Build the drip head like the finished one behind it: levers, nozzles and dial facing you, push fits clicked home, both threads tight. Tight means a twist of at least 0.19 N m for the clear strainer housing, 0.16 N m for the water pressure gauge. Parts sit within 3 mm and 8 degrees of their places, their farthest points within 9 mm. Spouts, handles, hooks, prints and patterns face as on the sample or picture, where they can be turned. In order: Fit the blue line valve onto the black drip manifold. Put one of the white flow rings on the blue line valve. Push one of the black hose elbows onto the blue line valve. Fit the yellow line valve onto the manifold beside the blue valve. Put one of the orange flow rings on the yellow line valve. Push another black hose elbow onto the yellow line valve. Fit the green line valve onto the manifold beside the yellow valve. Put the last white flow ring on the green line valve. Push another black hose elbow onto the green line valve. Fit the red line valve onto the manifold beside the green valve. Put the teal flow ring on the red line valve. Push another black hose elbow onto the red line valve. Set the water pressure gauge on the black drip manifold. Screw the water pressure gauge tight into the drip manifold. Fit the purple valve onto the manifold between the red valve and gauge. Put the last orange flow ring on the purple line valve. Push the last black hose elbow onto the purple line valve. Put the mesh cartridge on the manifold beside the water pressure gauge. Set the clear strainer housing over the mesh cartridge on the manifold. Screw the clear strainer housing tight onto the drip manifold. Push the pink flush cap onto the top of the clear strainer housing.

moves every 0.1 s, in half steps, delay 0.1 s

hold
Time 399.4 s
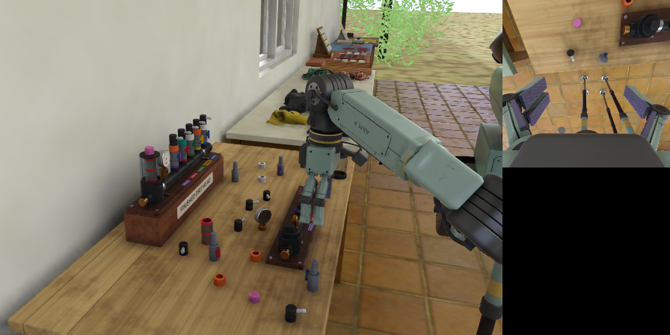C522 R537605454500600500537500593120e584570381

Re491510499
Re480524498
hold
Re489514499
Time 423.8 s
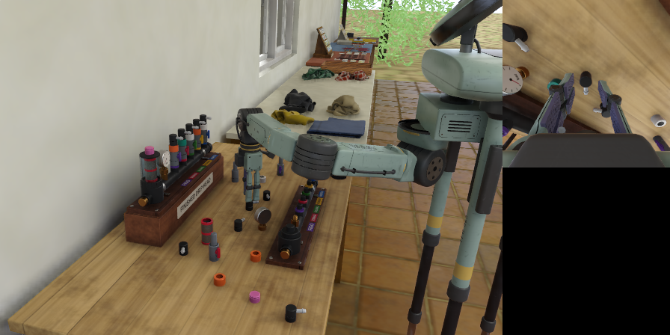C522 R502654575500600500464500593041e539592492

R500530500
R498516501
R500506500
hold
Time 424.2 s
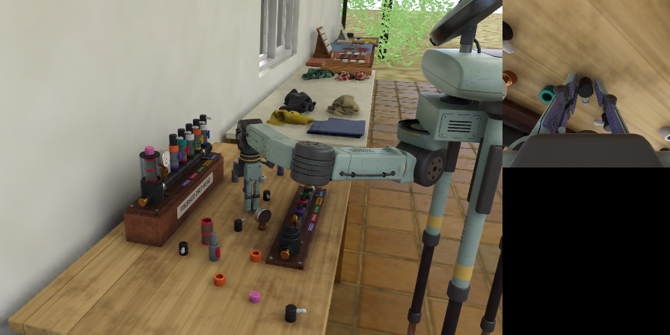C522 R502660575500600500464500593023e538594492

hold
hold
R500488500500502500500
R501470502500504500500
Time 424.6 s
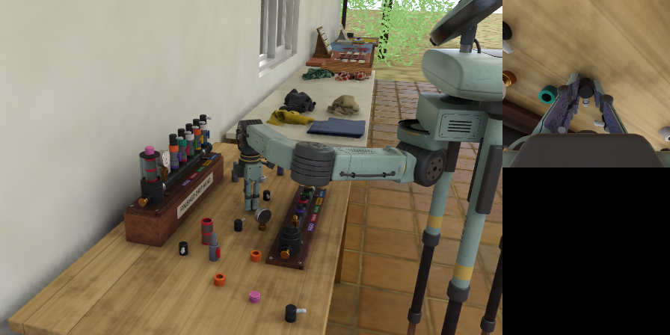C522 R502660575500600500464500593022e538594492

R508442504500510500500
R518420509500518500500
R538406519500524500500
R556408528500528500500
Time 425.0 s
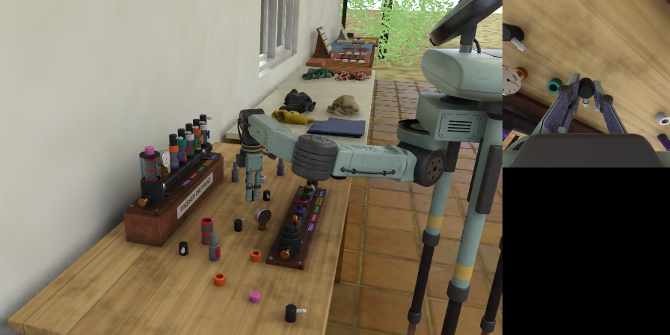C522 R505647576500600500472500596022e540586493

R571420538500528500500
R579430541499528498500
R589440547499528498500
R591450548499528498500
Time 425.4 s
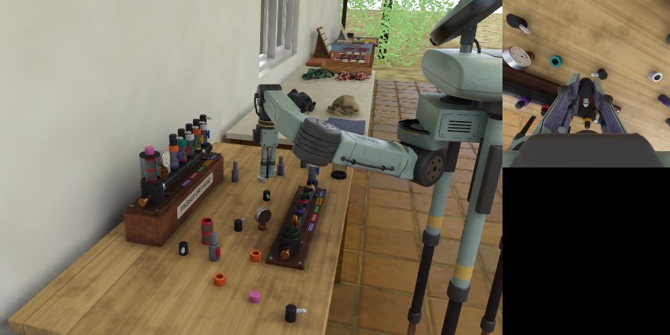C522 R520631584499600500492500600022e540579497

R597456550499528498500
R594462549499526498500
R594466549500526500500
R594470549502526499500e496472552
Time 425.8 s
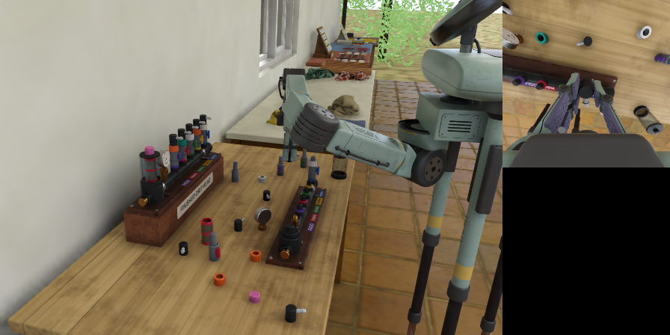C522 R540622594499600499512501599022e539573506

R584482544501524497500
R566496533501518497500
R538506519499510498500
R513508508
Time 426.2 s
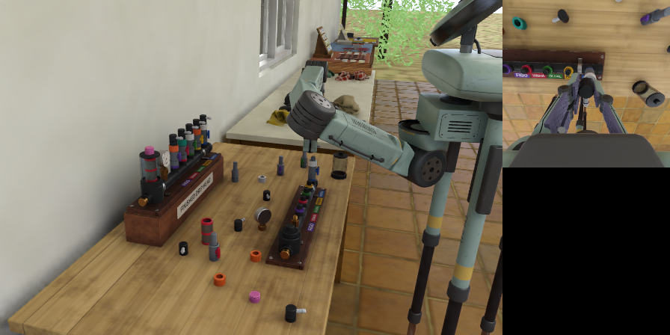C522 R555618601499600500526500596022e538570513

hold
hold
hold
R500508500
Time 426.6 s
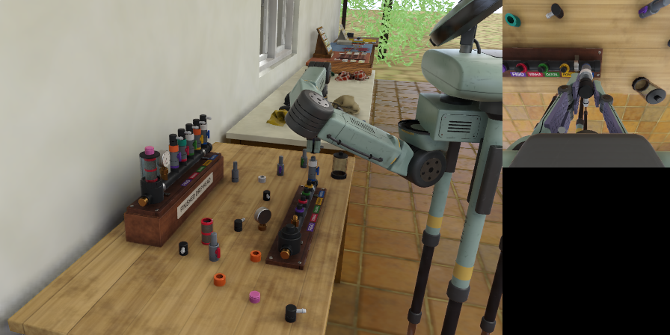C522 R557619602500600500528500596022e538570515

R500518500
R500524500
R500526500
R502528499
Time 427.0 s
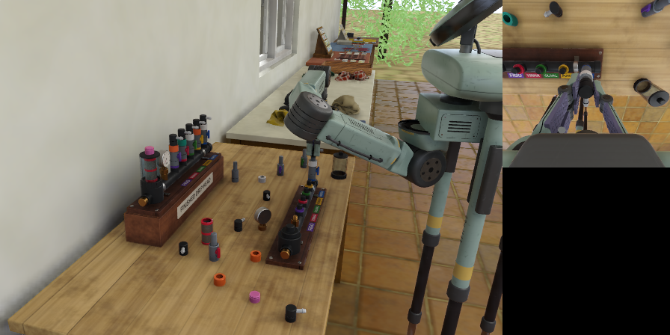C522 R557624602500600499527501596022e537572515

R500526500
R500526500
R499530498
R499536498500502500500
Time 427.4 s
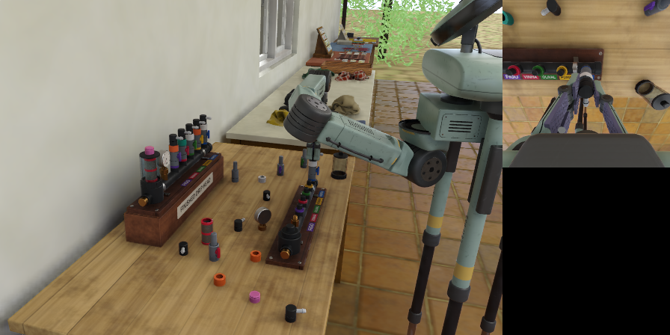C522 R557626602499600500527500596022e536573515

hold
R498518501
R498502501
R500498500
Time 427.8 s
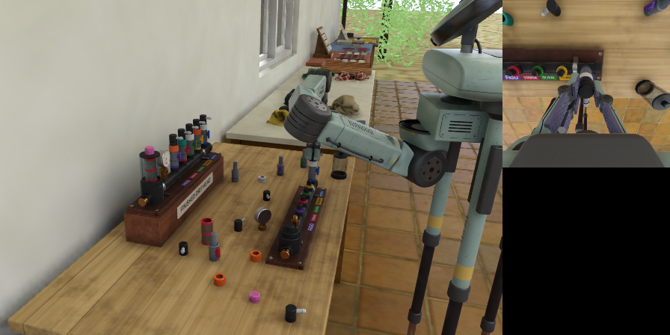C522 R557626602500600500528500596022e536573515

hold
hold
R500498500500500500510
R500498500500500500508
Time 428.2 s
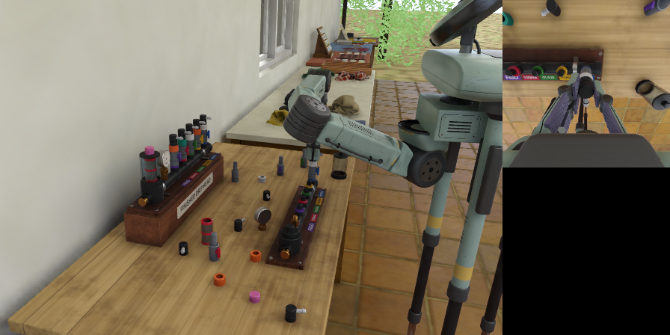C522 R557626602499600500528500596023e536573515

hold
hold
R500498500500500500504
R500488500
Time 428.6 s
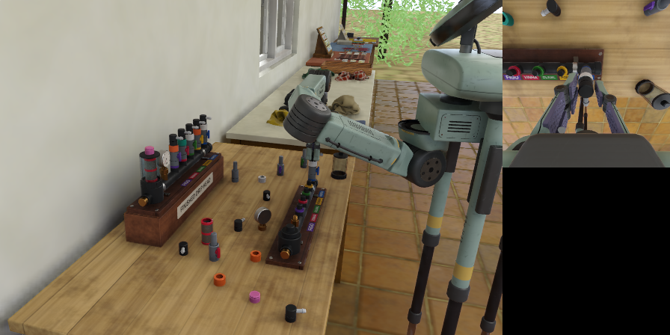C522 R557626602499600500528500596030e536573515

R498474501
R490456503500494500500
R480444509500486500500e502490512
R452452522500480500500e491508524
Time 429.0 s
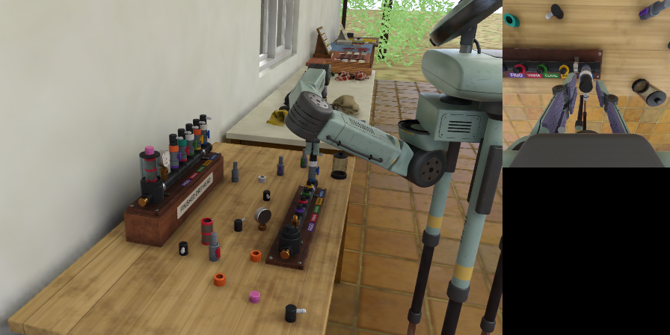C522 R555617603499600500523500597034e537570515

R427474534499476498500
R408500541500472500500
R400514543500470500500
R401524545501470502500
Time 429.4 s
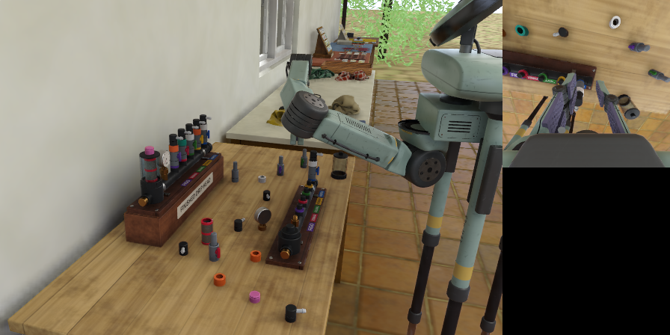C522 R540615610500600500507500600034e536572521

R399530546501470502500
R403532544501472502500
R400534543501470502500
R399536546501470502500
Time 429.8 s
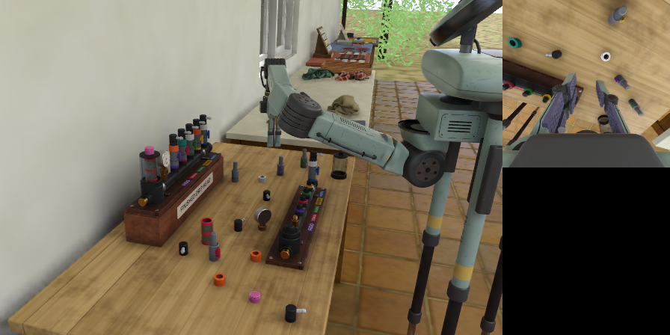C522 R520620619501600500486501599034e534575530

R403536544501470502500
R403538544501470504500
R408538541499472504500e503518573
R421538534501476502500e507516565
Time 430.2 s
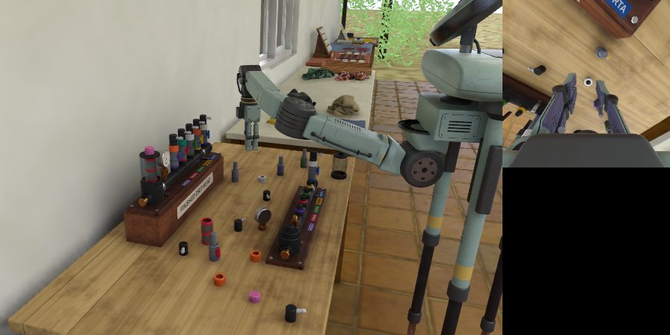C522 R500628628501600500465501594034e532580544

R440532528501480504500
R465522516501488504500
R485512507
R494506502
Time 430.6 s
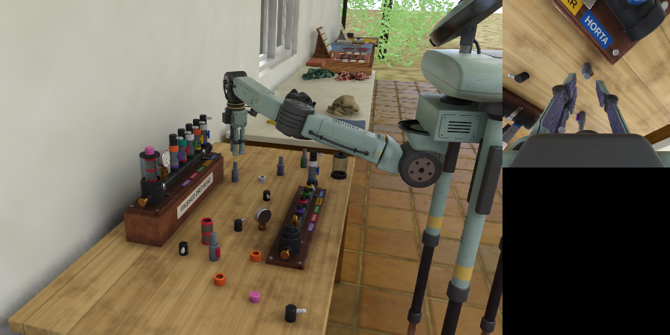C522 R489633633500600500454501589034e534584556

hold
hold
hold
R500510500
R500522500
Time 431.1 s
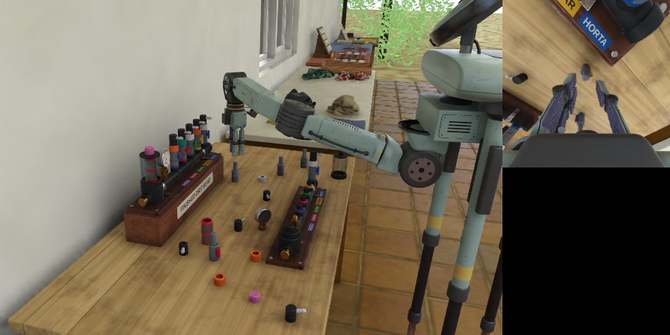C522 R489634633500600500455500589034e534584556

R502542499500502500500
R501554497
R500556500
R500548500500500500473
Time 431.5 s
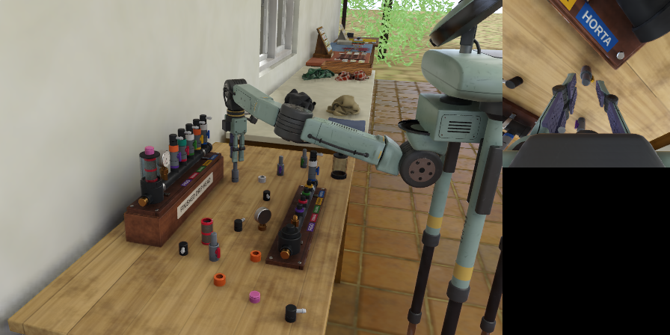C522 R489643633500600500455500590034e532588554

R501530502
R500516500
R500506500
R500502500
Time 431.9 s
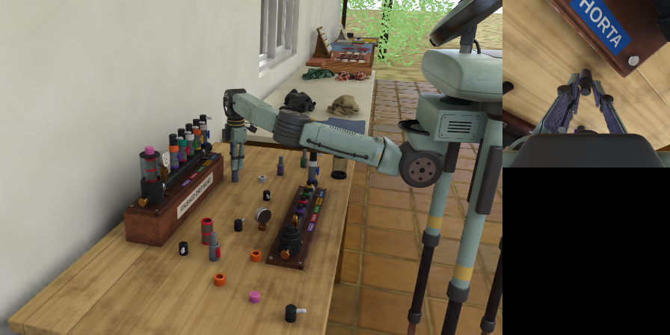C522 R489649633500600500455500590015e531590553

hold
hold
R500490500500502500500
R501480497500504500500
